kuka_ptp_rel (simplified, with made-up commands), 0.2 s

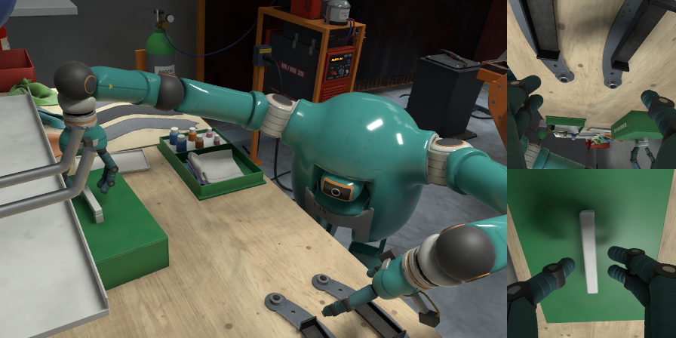R joints 122 74 -70 54 -87 111 37, 598 -433 139, 0 -1 -100, -88 48 -1, 36, tips 0 -27 145, 12 26 147, -12 26 147. L joints 121 65 -77 71 -45 91 13, 561 143 108, -23 -52 -82, 92 -40 0, 110, tips 0 64 146, 12 -62 147, -12 -63 147. Torso joints 374. Base. Camera 1126 188 654, -78 -36 -51, -46 89 7

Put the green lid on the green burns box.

R: PTP_REL {A1 -0.18, A2 0.08, A3 0.04, A4 0.21, A5 0.05, A6 -0.14, A7 0.10}
R: GRIP(35.9)
L: GRIP(109.9)
